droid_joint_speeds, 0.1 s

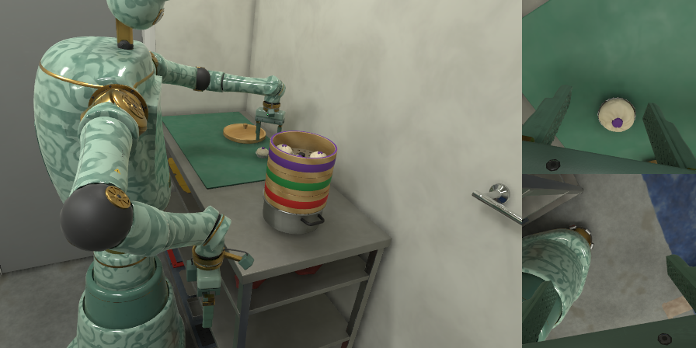R joints 46 90 -83 133 78 -72 71, 239 -380 892, -1 0 -100, 1 -100 0, 110. L joints 66 50 -60 76 110 -112 -58, 527 375 976, -1 -5 -100, -90 43 -2, 72. Torso joints 394. Base. Camera 182 -1014 1579, 21 86 -47, 98 -18 10

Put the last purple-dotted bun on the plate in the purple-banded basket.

[0.00, 0.00, 0.00, -0.01, 0.01, 0.00, 0.00, 0.00, -0.23, 0.01, 0.11, -0.51, -0.40, 0.39, -0.68, 0.34, 0.000, 0.000, 0.000, 0.00]
